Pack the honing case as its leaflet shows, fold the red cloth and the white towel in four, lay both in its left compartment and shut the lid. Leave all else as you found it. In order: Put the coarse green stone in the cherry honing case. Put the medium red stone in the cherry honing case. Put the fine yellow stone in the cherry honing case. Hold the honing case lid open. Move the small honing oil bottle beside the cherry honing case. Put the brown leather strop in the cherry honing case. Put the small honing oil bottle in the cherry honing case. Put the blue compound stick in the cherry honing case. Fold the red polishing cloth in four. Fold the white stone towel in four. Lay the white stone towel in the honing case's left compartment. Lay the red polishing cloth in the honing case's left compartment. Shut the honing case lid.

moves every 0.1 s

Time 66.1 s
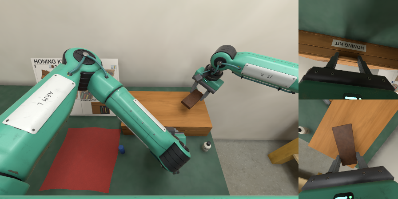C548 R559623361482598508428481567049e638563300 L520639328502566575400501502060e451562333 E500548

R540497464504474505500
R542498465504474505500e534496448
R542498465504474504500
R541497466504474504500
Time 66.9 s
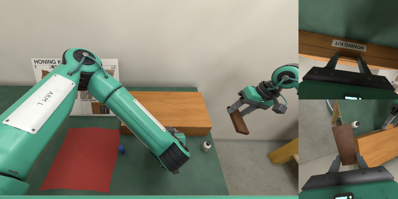C548 R591621335466594501406466503049e660561258 L520640329502566575400501502060e450562334 E500548

R507499493500494501500
R502499497
hold
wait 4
R498499499
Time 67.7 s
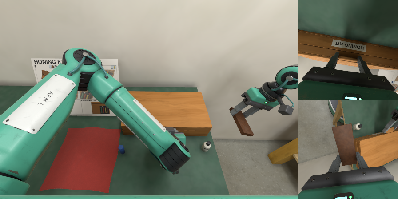C548 R593621334466594500406466500049e660560255 L520640328502566575400501502060e450562333 E500548

hold
hold
hold
R499498499 L498495499498500501500
L499486501496499501500
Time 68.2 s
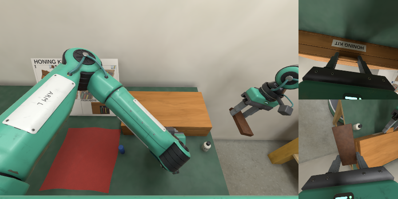C548 R592622334466594500406466501049e660560255 L520639328502567574400501502060e450562333 E500548

L499469505493499502500
L499456511492499501500
R499499499 L499450517492499501500
L500449523492499500500
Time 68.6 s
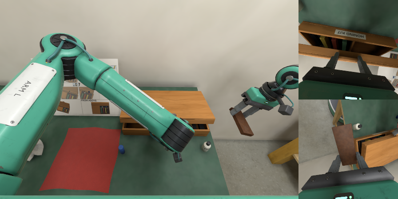C548 R593621334466594500406466501049e661560255 L520624332501576565400499502060e442550334 E500548

L500450529491499500500
L500452534491499500505e477478496
L500456538491499500500
L500460542491499500500
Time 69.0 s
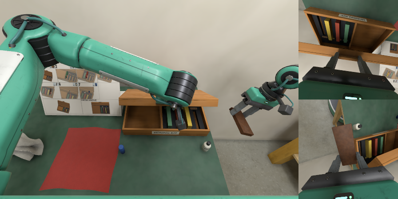C548 R593621334466594500406466500049e661560256 L521604345501585553400499502060e431540333 E500548

L500464547491499500500
L500469549491499501500
L500475552491499501500
L500480553491499500500
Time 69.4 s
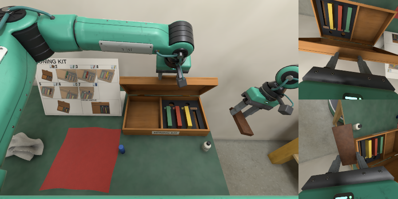C548 R593621334466594500406466501049e661561256 L521591365500592540400499502060e429536332 E500548

L500486554491499500500
L500490555491499501500
L500496554491500501500
L500500551492500501500
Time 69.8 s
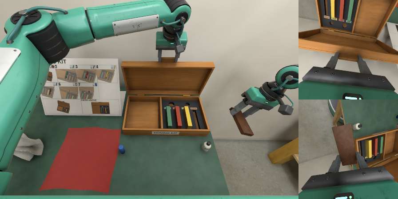C548 R593621334466594500406466501049e661560255 L521587387500597525400500502060e437538333 E500548

L500503542493500501500
L500504532495500501500
L499502519498500501500
L499500510499500501500
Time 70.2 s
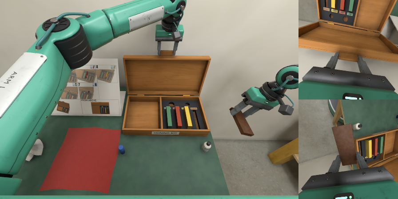C548 R593621334466594500406466501049e661560255 L521589402500599516400500502060e450542332 E500548

L499499504
hold
hold
hold
L499497498501499501522
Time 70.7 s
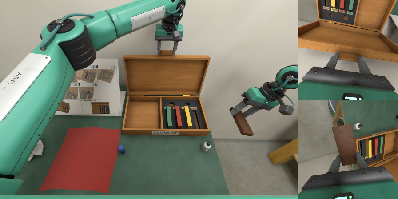C548 R593621334466594500406466501049e661560255 L521589403500599516400500502060e452542332 E500548

hold
hold
hold
L498497498
